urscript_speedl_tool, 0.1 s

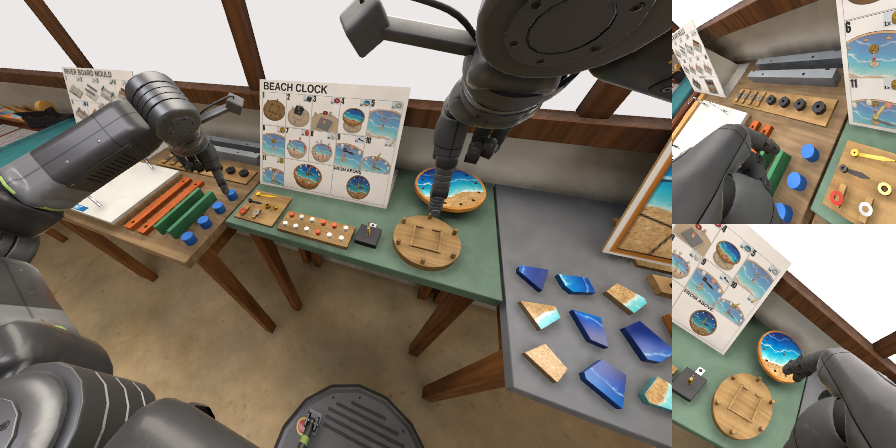R 128 197 247, 0 100 0, 37 0 93, 96, tips 15 -12 123, 24 105 124, 6 106 125, -9 39 69, -21 38 61. L -305 321 442, 0 100 -1, 56 -1 -83, 72, tips 15 12 123, 15 -105 124, 6 -43 74, -10 -40 66, -21 -39 60. Base. Camera 1250, -5 76 65, 100 6 0

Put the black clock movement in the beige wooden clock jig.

speedl(in_tool([0.000, 0.000, 0.000, 0.00, 0.00, 0.00]), a=5) # right
rq_move(0) # right
set_thumb([0.000, 0.000, 0.000]) # right
set_index([0.009, -0.023, 0.006]) # right
set_middle([0.002, -0.010, 0.000]) # right
set_ring([0.000, 0.000, 0.000]) # right
set_little([0.000, 0.000, 0.000]) # right
speedl(in_tool([0.000, 0.000, 0.000, 0.00, 0.00, 0.00]), a=5) # left
rq_move(67) # left
set_thumb([0.000, 0.000, 0.000]) # left
set_index([0.001, 0.031, 0.007]) # left
set_middle([0.000, 0.000, 0.000]) # left
set_ring([0.000, 0.000, 0.000]) # left
set_little([0.000, 0.000, 0.000]) # left
set_base([0.000, 0.000, 0.00])
